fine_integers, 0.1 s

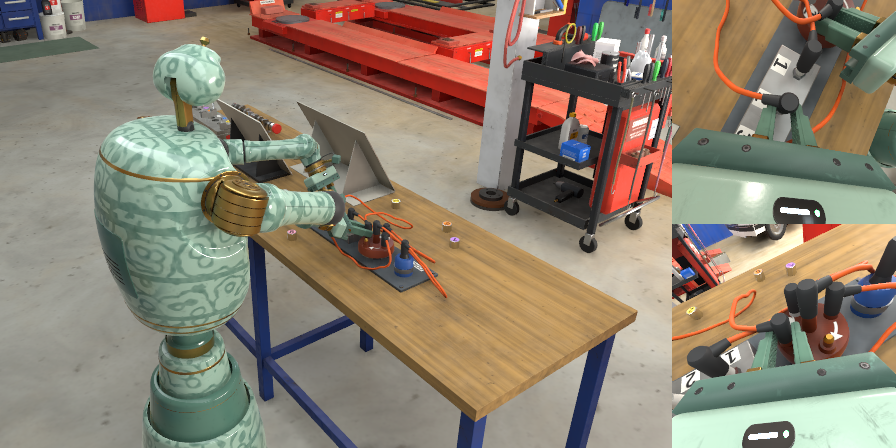R 598 4 73, 84 -35 -41, -39 -92 -1, 21. L 599 166 90, 16 -56 -81, -96 -27 -1, 21. Base. Camera -483 -1319 1038, 52 71 -48, 81 -59 0
59834,378,7284,24279,-4971,15682,2104,59929,16621,8971,21365,-16292,6914,2085,0,0,0

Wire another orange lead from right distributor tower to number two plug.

59819,312,7216,24260,-4924,15656,23,59894,16694,7816,21387,-16308,6892,16,-2,-5,-1
